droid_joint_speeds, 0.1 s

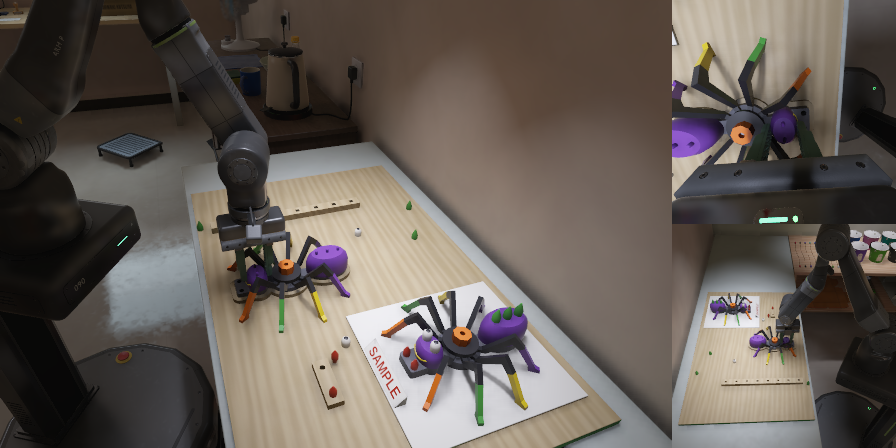R joints -14 45 107 -1 28 -105, 459 33 856, 0 -1 -100, -87 -50 0, 36. Torso joints 503. Base. Camera 708 -548 1399, -14 81 -57, 98 19 2

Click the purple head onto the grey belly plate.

[0.03, -0.09, -0.01, 0.07, 0.09, -0.10, 1.00, 0.002, 0.000, 0.000, 0.00]
